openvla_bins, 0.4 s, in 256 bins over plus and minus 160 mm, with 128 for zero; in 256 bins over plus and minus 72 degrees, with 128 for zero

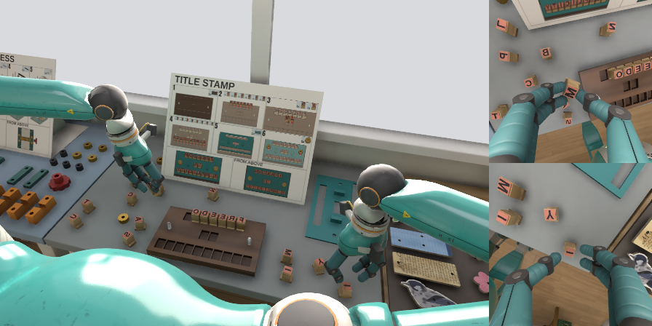R 210 221 665, -1 78 62, 96 -16 22, 27, tips 0 -23 146, 12 22 147, -12 22 147. L -228 54 801, 15 72 67, 85 25 -46, 11, tips 0 15 145, 12 -14 147, -12 -12 146. Base. Camera 1451, 1 -78 -63

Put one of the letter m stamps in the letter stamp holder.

128 128 128 128 128 128 56 128 128 128 128 128 128 128 128 128 164 140 120 140 169 159 20 128 129 129 128 126 128 128 128 128 128 128 128
